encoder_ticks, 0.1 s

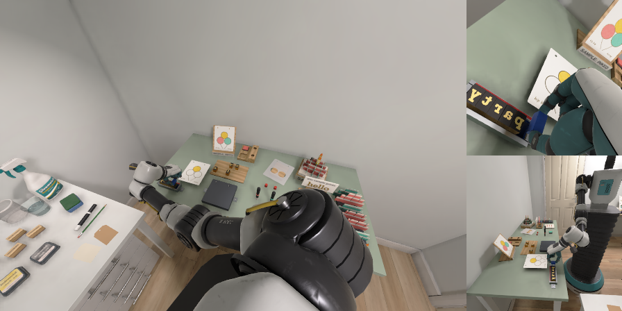R joints 38 -8 50 -43 -79 79, 593 -252 875, -1 -1 -100, 35 -94 0, 13, tips 15 28 124, 16 65 125, 7 45 63, -10 42 56, -22 42 51. Torso joints 424. Base. Head -51 44. Camera 46 -66 1531, 45 -56 -70, -78 -63 0
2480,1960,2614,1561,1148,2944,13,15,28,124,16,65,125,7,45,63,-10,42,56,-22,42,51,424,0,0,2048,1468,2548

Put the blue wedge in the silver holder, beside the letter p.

2481,1964,2594,1570,1159,2962,0,16,40,121,17,53,122,7,45,63,-10,42,56,-22,42,51,424,0,0,2048,1469,2548
